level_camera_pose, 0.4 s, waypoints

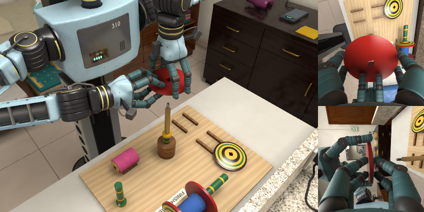R -5 441 555, 86 14 50, -12 99 -7, 9, tips 19 -12 132, 19 13 132, -19 13 132, -19 -13 132. L 29 434 575, 0 100 0, 51 0 -86, 105, tips 19 60 131, 19 -61 131, -19 -61 131, -19 61 131. Base. Camera 769, 0 68 73, 100 -1 0
R499610389586514550488599493009t500500500i500500500m500500500r500500500 L507609394500600500551500414105t500500500i500500500m500500500r500500500 B500500500

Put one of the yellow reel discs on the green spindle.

R499610389586514550488599493000t500522488i500469481m500469481r500531481 L507608394500600500551500414110t501504500i500496500m500496500r500503500
